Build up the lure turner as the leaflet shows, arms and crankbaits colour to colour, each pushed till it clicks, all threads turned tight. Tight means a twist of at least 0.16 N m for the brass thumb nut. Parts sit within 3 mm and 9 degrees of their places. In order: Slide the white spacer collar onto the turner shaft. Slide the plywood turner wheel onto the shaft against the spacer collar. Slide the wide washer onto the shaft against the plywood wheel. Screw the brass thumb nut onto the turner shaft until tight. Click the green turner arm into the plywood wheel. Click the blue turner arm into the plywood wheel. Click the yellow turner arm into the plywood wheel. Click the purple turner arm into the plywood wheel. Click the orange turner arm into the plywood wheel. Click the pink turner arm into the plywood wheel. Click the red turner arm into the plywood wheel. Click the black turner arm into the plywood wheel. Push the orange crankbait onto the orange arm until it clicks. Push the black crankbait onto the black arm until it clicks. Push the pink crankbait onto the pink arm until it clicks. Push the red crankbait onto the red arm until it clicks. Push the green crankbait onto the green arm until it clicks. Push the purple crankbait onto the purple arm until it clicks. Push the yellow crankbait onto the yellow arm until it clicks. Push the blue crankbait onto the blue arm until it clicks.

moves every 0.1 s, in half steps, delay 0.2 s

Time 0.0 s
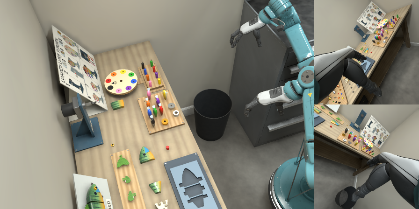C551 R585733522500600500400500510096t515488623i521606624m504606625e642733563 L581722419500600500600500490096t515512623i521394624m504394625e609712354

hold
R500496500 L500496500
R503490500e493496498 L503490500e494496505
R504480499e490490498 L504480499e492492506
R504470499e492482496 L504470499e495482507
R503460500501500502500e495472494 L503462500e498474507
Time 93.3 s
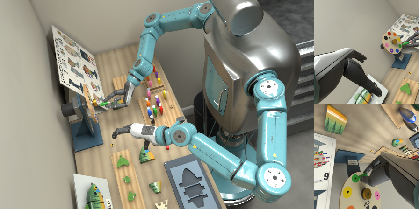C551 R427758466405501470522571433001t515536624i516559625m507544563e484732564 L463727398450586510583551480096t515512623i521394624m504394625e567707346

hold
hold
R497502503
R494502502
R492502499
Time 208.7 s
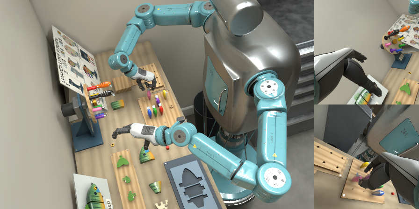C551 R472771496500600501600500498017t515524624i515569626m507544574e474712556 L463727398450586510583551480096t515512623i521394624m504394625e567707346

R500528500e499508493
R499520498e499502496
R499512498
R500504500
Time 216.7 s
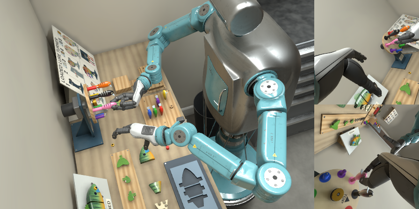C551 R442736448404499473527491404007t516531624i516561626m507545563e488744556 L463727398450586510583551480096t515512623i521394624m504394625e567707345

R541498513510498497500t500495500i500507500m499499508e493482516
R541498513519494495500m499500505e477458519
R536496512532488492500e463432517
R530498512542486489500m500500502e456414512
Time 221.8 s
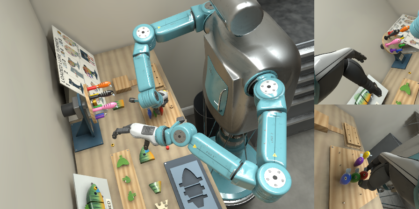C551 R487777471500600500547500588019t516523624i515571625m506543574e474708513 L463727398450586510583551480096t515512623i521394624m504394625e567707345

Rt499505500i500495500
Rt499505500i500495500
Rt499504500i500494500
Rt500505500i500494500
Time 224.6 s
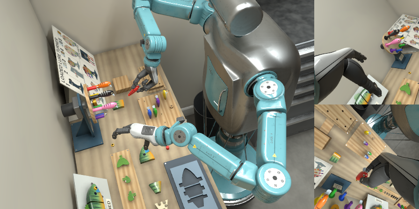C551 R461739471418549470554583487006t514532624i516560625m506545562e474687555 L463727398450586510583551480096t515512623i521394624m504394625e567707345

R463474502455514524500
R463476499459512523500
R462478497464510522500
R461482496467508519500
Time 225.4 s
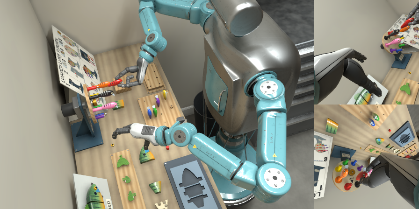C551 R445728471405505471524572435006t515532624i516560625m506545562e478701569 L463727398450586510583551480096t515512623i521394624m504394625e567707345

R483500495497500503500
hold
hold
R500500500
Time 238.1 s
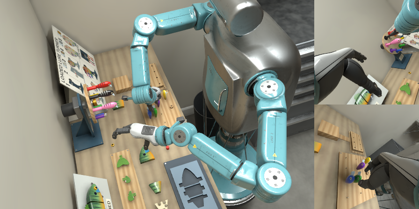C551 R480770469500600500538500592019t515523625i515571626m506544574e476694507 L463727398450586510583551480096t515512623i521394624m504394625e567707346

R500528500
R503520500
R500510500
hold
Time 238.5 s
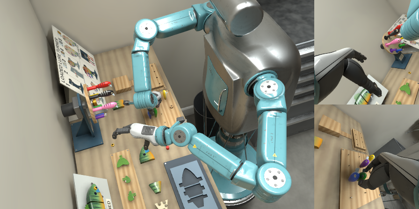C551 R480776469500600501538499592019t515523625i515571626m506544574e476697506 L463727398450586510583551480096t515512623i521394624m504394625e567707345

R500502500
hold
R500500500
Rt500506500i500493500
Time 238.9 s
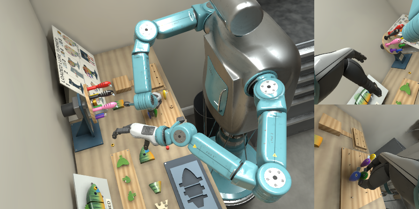C551 R480777469500600501538500592019t515523625i515571626m506544574e476698506 L463727398450586510583551480096t515512623i521394624m504394625e567707345

hold
Rt500506500i501493500
Rt500505500i501493500
Rt500505500i501493500
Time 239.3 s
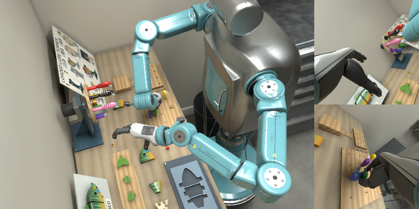C551 R480777469500600501538500592010t515529625i515565626m506544574e476698506 L463727398450586510583551480096t515512623i521394624m504394625e567707345

Rt500501499i500497499
Rt500506498i500494498m500500499
Rt501512496i501489496m500500497
Rt501516495i502486495
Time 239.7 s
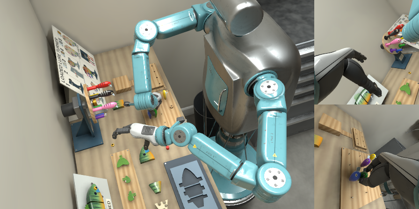C551 R480777469500600501538500592008t515530624i516561626m506544574e476698506 L463727398450586510583551480096t515512623i521394624m504394625e567707345

Rt502515496m500500497
R500492500i502486495m500500497
R500476500498500501500m500500497
R497460500497506505500m500500497
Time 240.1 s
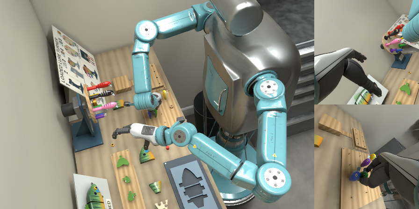C551 R480777469500600501538500592006t515532624i516560625m506544570e476698506 L463727398450586510583551480096t515512623i521394624m504394625e567707345

R496452498493514513500
R493450498488524520500m500500497e496452527
R490448498486532524500e498444530
R486448499483538529500
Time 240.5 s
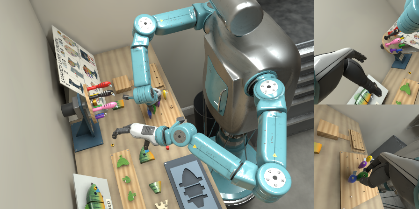C551 R478768469491599496546508588006t515532624i516560625m506544567e475690510 L463727398450586510583551480096t515512623i521394624m504394625e567707345

R484454500478540530500m500500497
R481466502473540530500
R477478503470540530500
R475486505469538528500
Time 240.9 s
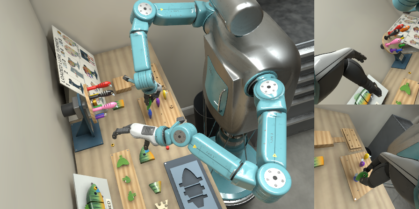C551 R474758468467594487565532569006t515532624i516560625m506544564e475680519 L463727398450586511583551480096t515512623i521394624m504394625e567707345

R474492506467536529500e503470554
R472498507464534529500
R472500507463534527500
R472502510462532526500
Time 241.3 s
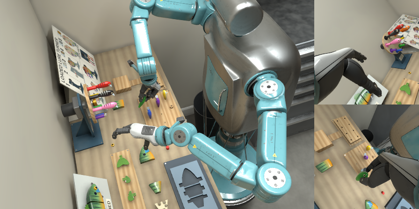C551 R468756469443579477569561540006t515532624i516560625m507544563e475674531 L463727398450586511583551480096t515512623i521394624m504394625e567707345

R471502508459530526500
R472504507456528525500
R472504507455524524500
R471504508453522525500
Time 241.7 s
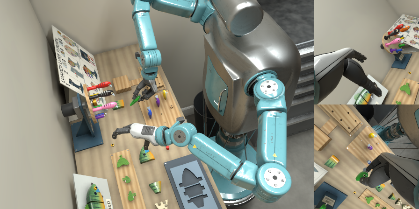C551 R461755470425559471561579504006t515532624i516560625m507544563e475674542 L463727398450586511583551480096t515512623i521394624m504394625e567707345

R469502507450520525500
R470502504452516523500
R470502504454514522500
R468504502456514522500
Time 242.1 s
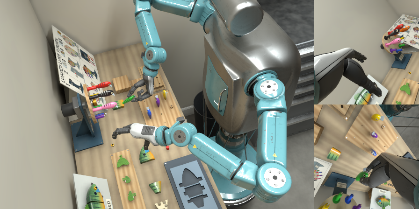C551 R455755471412535467545583468006t515532624i516560625m507544563e475685555 L463727398450586510583551480096t515512623i521394624m504394625e567707345

R467506501461512521500
R465506498465508518500
R461508496471506515500
R462510495477504513500
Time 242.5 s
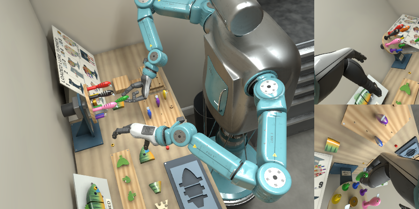C551 R448756472406513468530576442006t515532624i516560625m507544563e476701563 L463727398450586510583551480096t515512623i521394624m504394625e567707345

R465510492485502510500
R475508492491500505500
R485504494
hold
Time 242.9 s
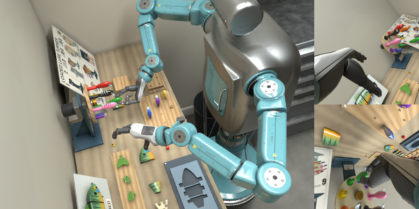C551 R440757470405503470524570432006t515532624i516560625m507544563e477708565 L463727398450586510583551480096t515512623i521394624m504394625e567707345

hold
hold
hold
hold
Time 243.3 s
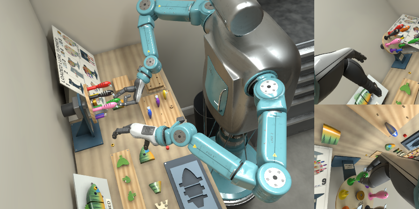C551 R440757470405503469524569432006t515532624i516560625m507544563e477708565 L463727398450586510583551480096t515512623i521394624m504394625e567707346

hold
hold
hold
hold
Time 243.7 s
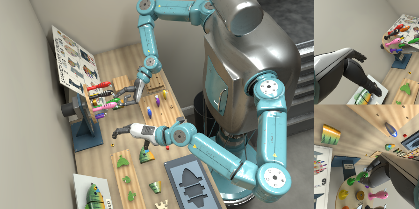C551 R440757470405503469524569432006t515532624i516560625m507544563e477708565 L463727398450586510583551480096t515512623i521394624m504394625e567707346

hold
hold
Rt503515495m500501499
hold
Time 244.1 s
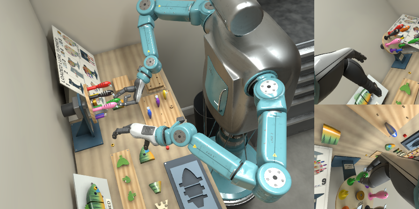C551 R440757470405503469524569432006t515532624i516560625m507544563e477708565 L463727398450586510583551480096t515512623i521394624m504394625e567707345

R500500500501500502500
R496502498505502503500
R495504497508502504500
R493504495511500504500
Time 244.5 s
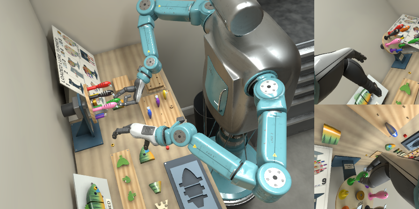C551 R439758470405502470523571433006t516532624i515560625m507545562e477708564 L463727398450586510583551480096t515512623i521394624m504394625e567707345

R493504495511500504500e491484482
R492502496
R492502496
R492500496
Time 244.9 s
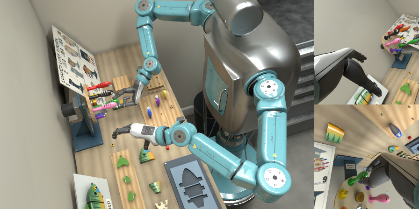C551 R438758469405501470521575438006t516532624i515560625m507545562e475706561 L463727398450586510583551480096t515512623i521394624m504394625e567707345

R493500498
R490500498
R492500499
R496500498
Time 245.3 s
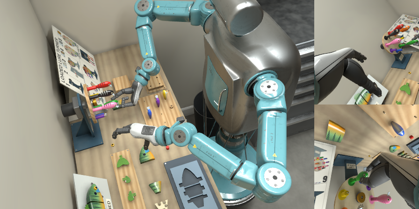C551 R436758469405502470521575438006t516532624i515560625m507545562e475706560 L463727398450586510583551480096t515512623i521394624m504394625e567707345

hold
hold
R500500500
R496500498
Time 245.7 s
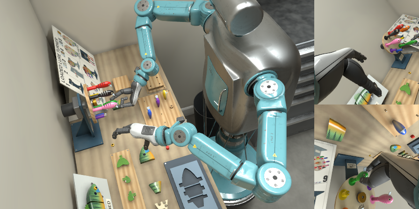C551 R436758468405502470521575438006t516532624i515560625m507545562e475706560 L463727398450586510583551480096t515512623i521394624m504394625e567707345

R490500498
hold
hold
hold
R497500500
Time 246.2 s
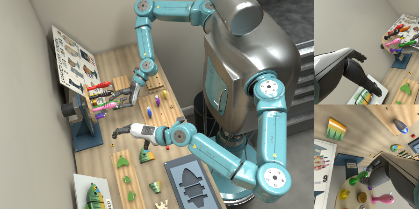C551 R435758468405502470521575438006t516532624i515560625m507545562e475706560 L463727398450586510583551480096t515512623i521394624m504394625e567707345

hold
Rt501507498i501493498
Rt500499500i500499500
R497500500494500499500i500501500
R497502500483500498500t500499500i500502500
R498502501471498495500t500499500i500502500
R501504502457498494500t500497500i500502500
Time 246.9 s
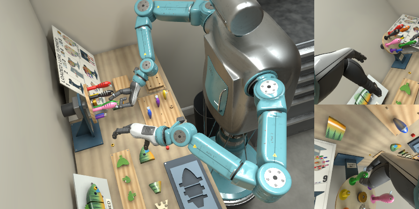C551 R434758468405501470521572434009t515530624i515562626m507545562e475708561 L463727398450586510583551480096t515512623i521394624m504394625e567707345

R501504502450496492500t500495500i500506500m500499504
R501504502448496493500t500496500m500500505
R501504502448496493500m500499508e542574530
R503506500448496493500m500500505
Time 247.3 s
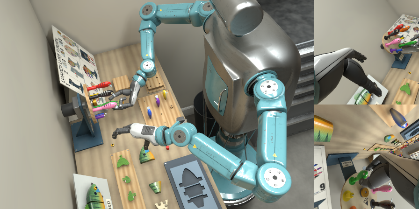C551 R434759468405495469526545414015t515526624i515568626m507545565e482722569 L463727398450586510583551480096t515512623i521394624m504394625e567707345

R503504500448498493500m500501503
R501504502449498495500m500500502e541568503
R501504502461498496500m500500502
R503502500477498498500
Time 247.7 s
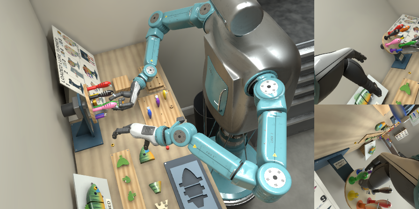C551 R435759468405489471528510405017t515525624i515569626m507545571e491737572 L463727398450586510583551480096t515512623i521394624m504394625e567707345

Rm500500502
R502498499
hold
Rm500499501
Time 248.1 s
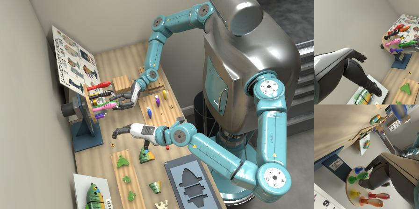C551 R435760468405487471529500404017t515525624i515569626m507544573e493739571 L463727398450586510583551480096t515512623i521394624m504394625e567707345

hold
R500500500498500501500t500502500i500496499
R500500500496498501500t500504500i500494499
R500500500494498499500i500495500
Rt500503500i500496500
R500500500499498498500t500503500i500496500
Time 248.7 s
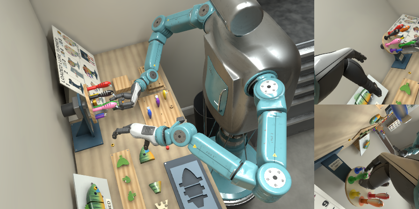C551 R435760468405486470530498405011t515528624i515565625m507543574e493740571 L463727398450586510583551480096t515512623i521394624m504394625e567707345

R500496500502500493500t500503500i500495500
R498492501504500486500t500503500i500496500
R497490500505500483500t500499500i500499500
R499490498504500486500t501513496i502488495m500500499
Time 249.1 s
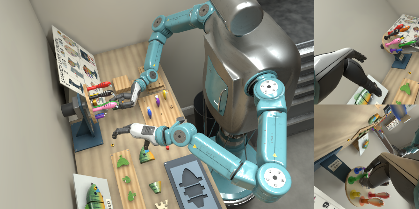C551 R435759468405490470530497405007t515530624i515561626m507543574e493739572 L463727398450586510583551480096t515512623i521394624m504394625e567707345

R495494497502500490500t503525490i505476489m500500497
R490498498502500496500t504534485i506470484
R486500499m500500497
R482500499i506470485m500500497
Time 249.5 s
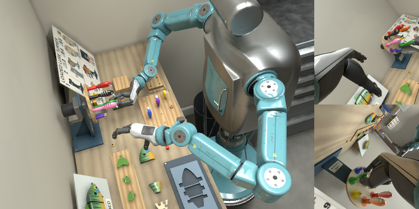C551 R434758468405499470530497405004t515532623i516558624m507544572e491736572 L463727398450586510583551480096t515512623i521394624m504394625e567707345

R477500498m500500497
R475500497t504531486i506470484m500500497
R475498497
Rm500500497
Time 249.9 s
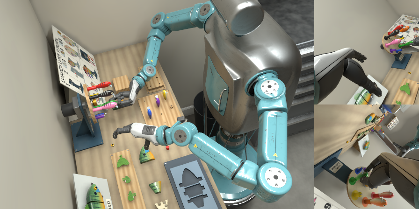C551 R434758468405499469531497405003t515533623i516559625m507544569e491736572 L464727398449586510583552480096t515512623i521394624m504394625e567707346

hold
Rm500500497
hold
R484498500t502516495i503484494m500500499
R498498501t499500500i500499500m500500501
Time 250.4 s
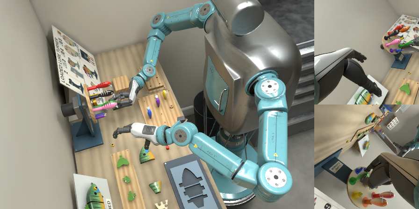C551 R434758468405499469531497405003t515533623i516559625m507544564e491736572 L464727398449586510583552480096t515512623i521394624m504394625e567707345

R506500501t500499500i500501500
R507500502t500499500i500501500
R508500504t500498500i500501500m500500501
R511500504t500498500i500501500
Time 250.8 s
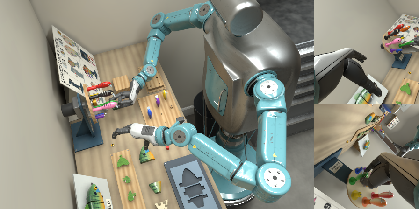C551 R435758468405499470530497405006t515531624i516562625m507544565e491737573 L463727398450586510583551480096t515512623i521394624m504394625e567707345

R517500505t500494500i499506499m500500502
R528500509i499506500
R541498513503500497500m499500502
R551496515512498493500t501498501m499500502
